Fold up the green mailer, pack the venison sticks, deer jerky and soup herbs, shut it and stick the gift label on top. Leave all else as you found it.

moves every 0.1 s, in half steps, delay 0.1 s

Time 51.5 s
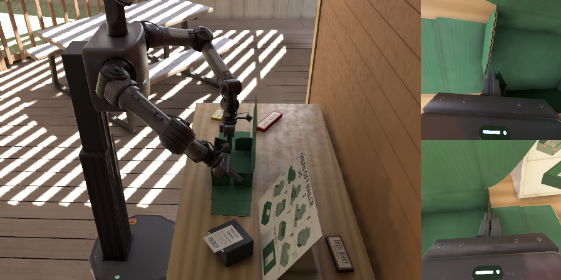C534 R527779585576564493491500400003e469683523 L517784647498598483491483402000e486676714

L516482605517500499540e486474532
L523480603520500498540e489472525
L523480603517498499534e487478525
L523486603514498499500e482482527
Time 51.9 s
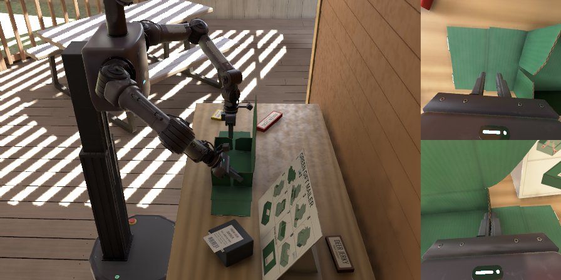C534 R527779585576564493491500400003e469683523 L520781670500600492491492401031e481671724

L522494605511500499500e481484526
L520500603e482490524
L520502595e481496523
L511502556e491500511
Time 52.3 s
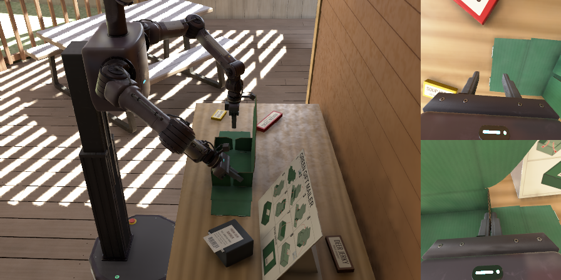C534 R527779585576564493491500400003e469683523 L525780694500600500491500400050e477667730

L503500515
hold
hold
L498498499
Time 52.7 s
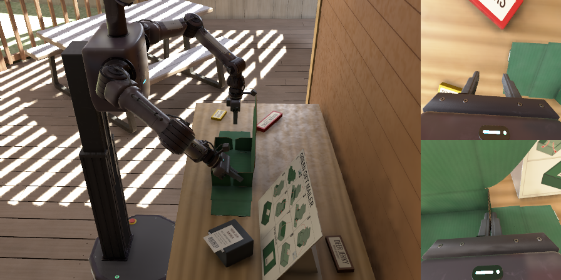C534 R527779585576564493491500400003e469684523 L527780701500600500491500400050e475667732

hold
hold
L500498497
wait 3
R497508497500500497490 L495528496
L493554496
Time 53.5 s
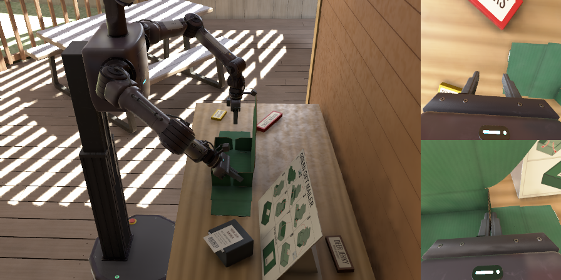C534 R527779585576564493491500400003e469684523 L527780701500600500491500400050e475667732

L494552495
L497532495500500500500
L498514490
L496506486
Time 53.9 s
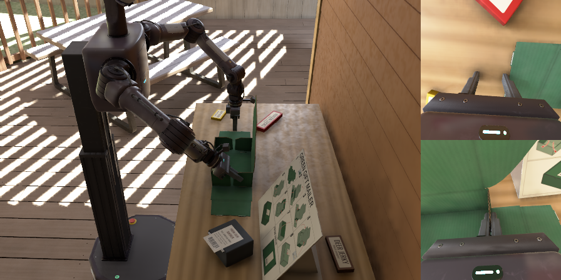C534 R527779585576564493491500400002e469683523 L527790700500600500491500400050e477672729

L495504481
L495500478
L495492481
L497482485
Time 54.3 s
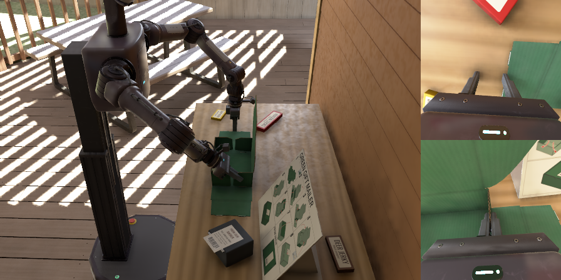C534 R527779585576564493491500400002e469684523 L526790699500600500491500400049e477673728

L499470483
L500466482e500480503
L500464479493500499500e498480506
L498464475489500501500
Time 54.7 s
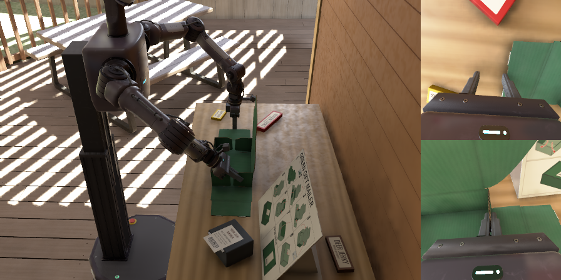C534 R527779584576565493490500400002e469684522 L526785698500600501491501400049e477670729

L496468471477502502500
L496472468469502503500
L497478463463500503500
L495484459463500503500
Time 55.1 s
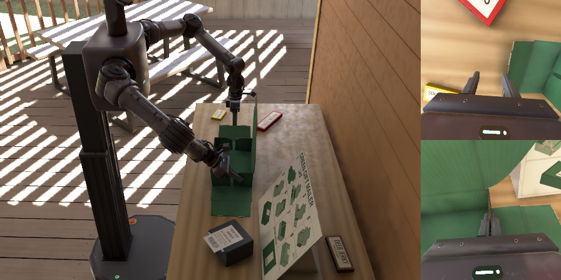C534 R527779584576565492490500401002e469683523 L526779694499599487491487401049e473667734

L496494458462500502500
L496506455463500503500
L495514462477500502500
L496518468
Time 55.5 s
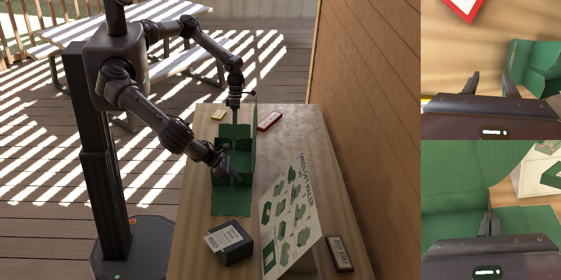C534 R527779584576564492490500401002e469683523 L525777686496592461492461408050e470670737

L497520476
L498516480498500499500
L497500476489500501500
L496486471482500500508
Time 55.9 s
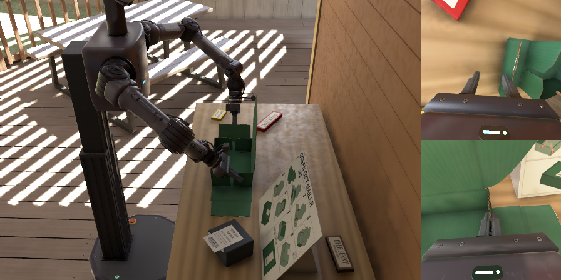C534 R527779584576564492490500401002e469683523 L525781682496591458492458410050e471673735

L498480472480500499500
L499480476481498497500
L501480477480496496500e489500509
L502478473478494495516
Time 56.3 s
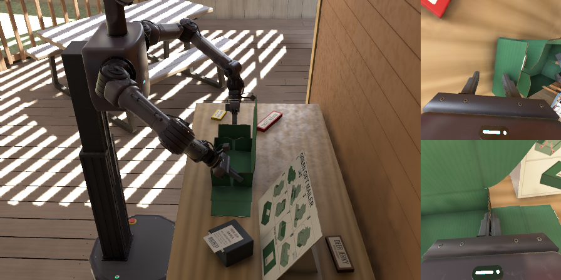C534 R527779584576564492490500401002e469683523 L524778677497584445493445417054e468675737

L504474459477492493500
L503472440472492492500
L501478430474490491500
L501484428483486489494
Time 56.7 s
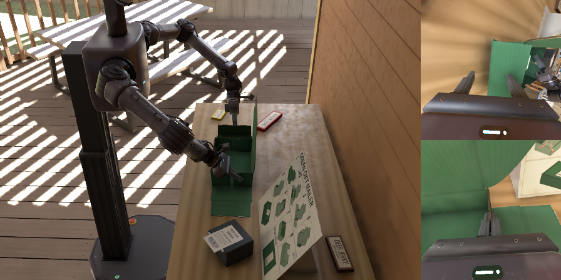C534 R527779584576564492490500401002e469684523 L525773668503572431493431428070e464676740

L502488429500486487500
L503490434512486486487
L503494440521488484500e519498487
L504498449530488483500
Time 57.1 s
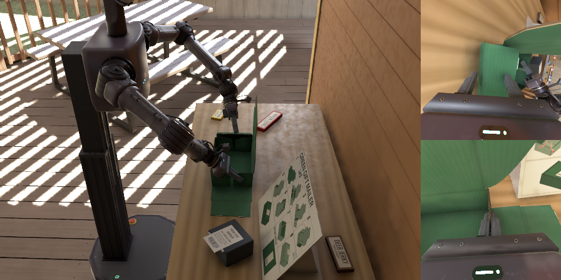C534 R527779584576564492490500401002e469684523 L526770653517569430494430429057e463679740

L503496456533490486500
L501498464535494490500
L499506476536498491500
L499516486538500495500
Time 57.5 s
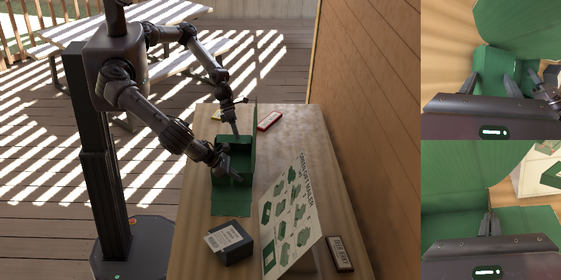C534 R527779584576564492490500401002e469684523 L526769643529581449493449414058e469679735

L500524494538500498500
L500526497537500497496
L497528500535500496500e543502439
L497528503534500497489
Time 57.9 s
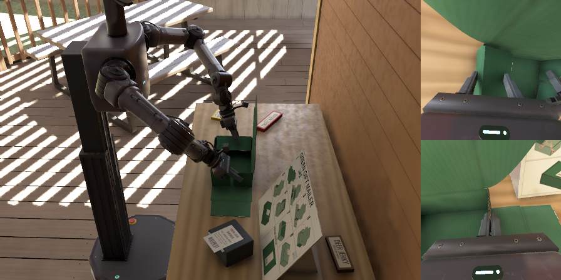C534 R527779584576564492490500401002e469684523 L526773641532591473491474404057e479679724

L499526507533500499500
L497528503527500499490
L499526507
L498522506503500500487
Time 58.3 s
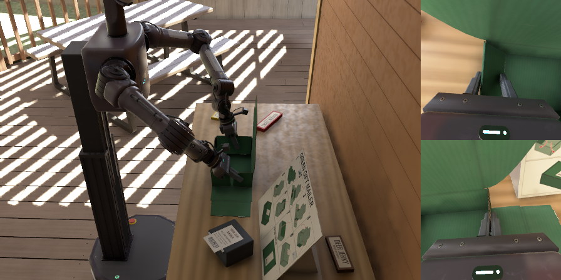C534 R527779584576564492490500401002e469684523 L527778643534594496491499400038e486680712

L498518512
L496514507499500502490
L497514513499500502490
L497512513499500502490
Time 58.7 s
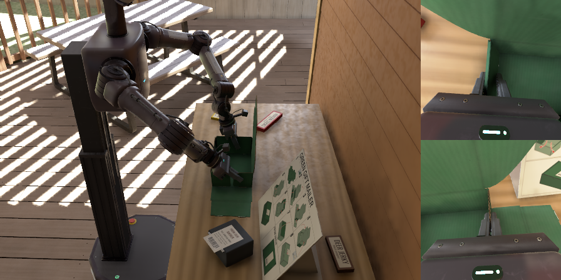C534 R527779584576564492490500400002e469684523 L527781645535594497491500400021e485681712

L498510512502500501490
L496506507500500500493
L496506505499500502494
L497504503500500503495
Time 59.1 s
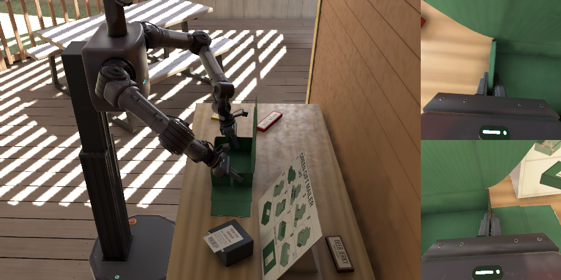C534 R527779584576564493490500400002e469684523 L527781646535594497491500400011e485681714

L497504503502500501495
hold
hold
L498518506513500500509
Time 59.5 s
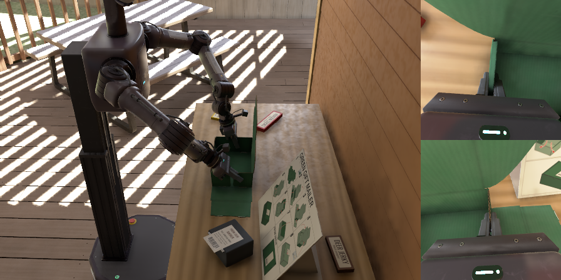C534 R527779584576564493490500400002e469684523 L527782646534594497491500400008e485681714

L498530509524500499500e521512444
L497536510524498499500
L498538509518498500509
L496538507510500501509
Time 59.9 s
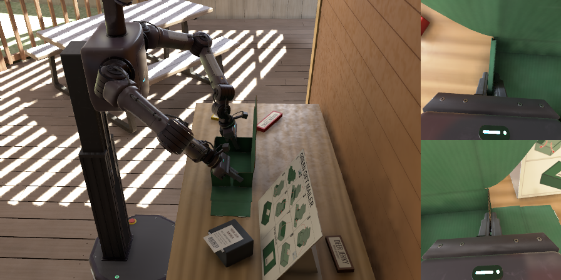C534 R527779584576564492490500400002e469684523 L527783647535593504491508401013e487682708

L496534507
L496530505506498502509
L496530505
hold
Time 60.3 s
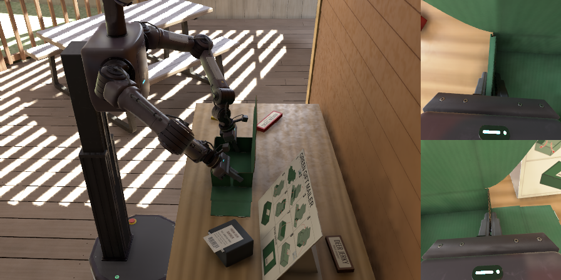C534 R527779584576564493490500400002e469684523 L527786647535594506491510401016e487684706

L496526505504500498509
L497524503
L497522503
hold
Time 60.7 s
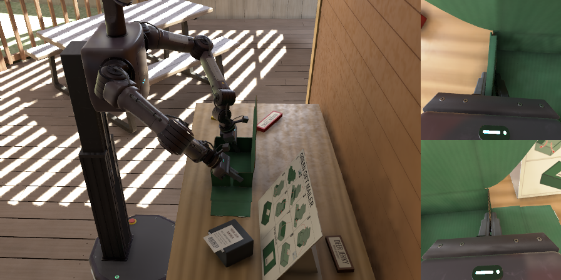C534 R527779584576564493490500400002e469684523 L527787648534594508491511401017e487684705

hold
R497508503500498497540 L499520502
R497508503500498497540 L498520499
R497502503500498497540
R496498502500498497540
R497494500500500497528
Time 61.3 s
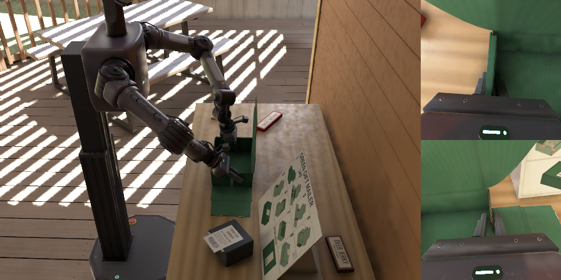C534 R527779584576564493491500400022e469684523 L527787647534594508491511401017e487684705

R499486502500500500500
R499460502509498511500
R494438498519496521500
R487442476522494526500e433470431
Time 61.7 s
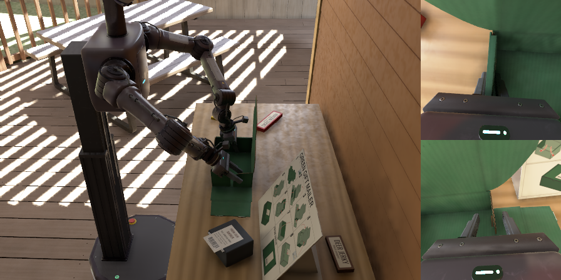C534 R526775585574567496492503400050e466682519 L527787647534594508491511401017e487684705

R479458454521494528500
R472476437522494529500
R467488425522494529500
R466492422520494530500
